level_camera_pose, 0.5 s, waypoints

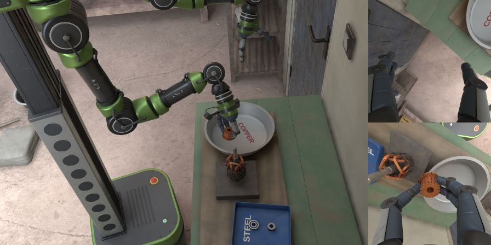R 20 1036 913, 0 100 -2, -47 2 88, 28, tips 0 -23 145, 12 21 147, -12 22 147. L 166 977 1306, 27 96 1, -84 24 -49, 126, tips 0 75 145, 12 -74 147, -12 -74 147. Base. Camera 1232, -10 72 68, 99 14 0
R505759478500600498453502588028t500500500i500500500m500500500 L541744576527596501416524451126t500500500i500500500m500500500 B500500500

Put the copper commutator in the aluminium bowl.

R504786495500600500448500585013t500521492i500483494m500481493 L542744576
